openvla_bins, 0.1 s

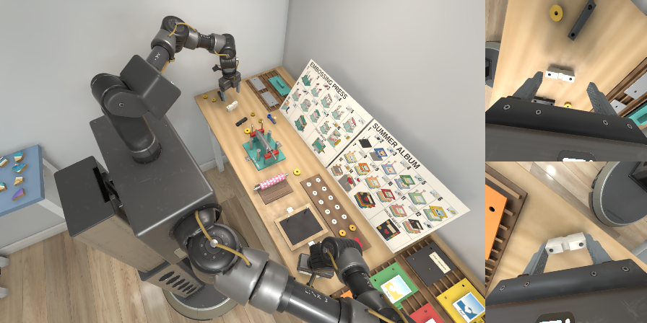R 244 397 925, 3 54 84, -96 -21 18, 69. L -60 -352 1353, 3 55 84, 73 -59 36, 86. Base. Camera 1027, -4 -54 -84

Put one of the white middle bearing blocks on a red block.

128 128 128 128 128 128 137 128 128 129 128 128 128 199 128 128 128
